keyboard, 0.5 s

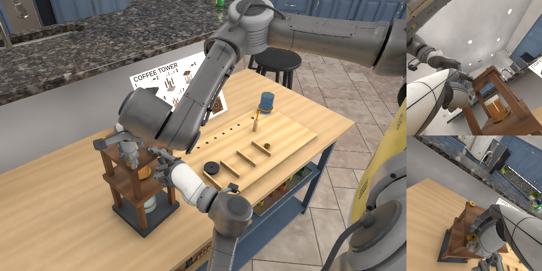R -164 514 501, 0 100 -2, -48 1 88, 16, tips 16 35 134, 27 68 135, 7 67 135, -11 44 65. L -106 584 523, -75 49 44, 43 87 -24, 0, tips 27 -85 102, 32 -118 131, 5 -44 70, -11 -40 63. Base. Camera 836, 2 65 76, 100 -2 0

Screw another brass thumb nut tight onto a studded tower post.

R> a1 w2 q31 z12 thumb -1 -10 1 index 0 8 0 middle -1 8 0 ring 0 -1 2
